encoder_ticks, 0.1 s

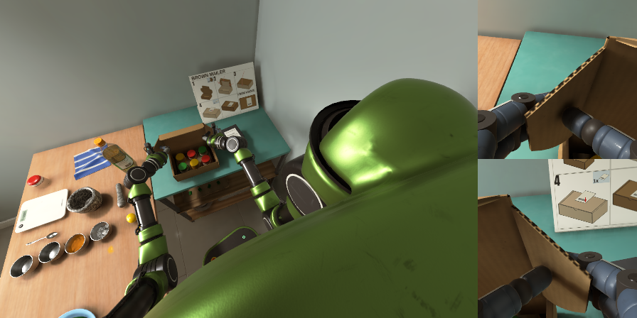R joints 8 -5 110 47 -52 59, 631 -246 972, 86 -21 -47, -23 -97 0, 6, tips 0 -13 142, 12 6 144, -12 15 145. L joints -11 10 93 53 -56 52, 693 23 974, 86 -20 -48, -22 -97 0, 7, tips 0 12 142, 12 -6 144, -12 -17 145. Torso joints 665. Base. Camera 89 -39 1654, 41 -29 -87, -58 -81 0
2139,1988,3298,2583,1458,2724,6,0,-13,142,12,6,144,-12,15,145,1923,2158,3103,2656,1410,2638,7,0,12,142,12,-6,144,-12,-17,145,665,0,0,2048

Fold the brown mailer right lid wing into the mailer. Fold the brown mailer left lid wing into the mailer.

2059,1968,3318,2424,1564,2892,0,0,-10,141,12,2,143,-12,7,143,1862,2129,3139,2541,1522,2763,0,0,8,141,12,-2,143,-12,-8,143,665,0,0,2048
